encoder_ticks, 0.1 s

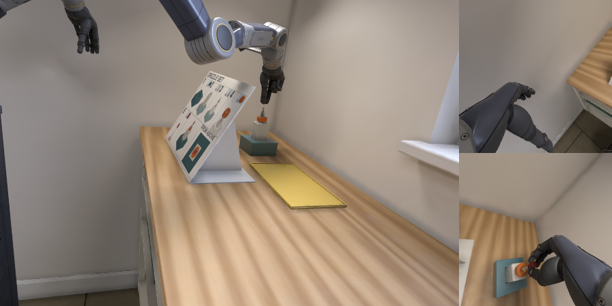R joints 28 49 -23 48 32 -60 -24, 671 -337 1034, 0 0 -100, 99 16 0, 5, tips 15 36 124, 24 57 126, 6 55 125, -10 43 56, -22 41 51. L joints 62 42 -92 131 10 -109 69, 387 199 1131, 0 0 -100, -91 -42 0, 96, tips 15 12 123, 21 -106 124, 4 -106 125, -13 -107 122, -28 -104 102. Torso joints 788. Base. Camera -421 -699 1184, 88 38 -30, 43 -90 12
2371,2606,1783,2599,2408,1364,1778,5,15,36,124,24,57,126,6,55,125,-10,43,56,-22,41,51,2752,2531,998,3542,2167,810,2833,96,15,12,123,21,-106,124,4,-106,125,-13,-107,122,-28,-104,102,788,0,0,2048

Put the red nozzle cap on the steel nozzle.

2370,2604,1784,2594,2409,1371,1774,0,16,49,120,23,49,123,6,49,122,-11,43,55,-21,41,51,2752,2531,997,3542,2168,810,2832,96,15,12,123,21,-106,124,4,-106,125,-13,-107,122,-28,-104,102,788,0,0,2048
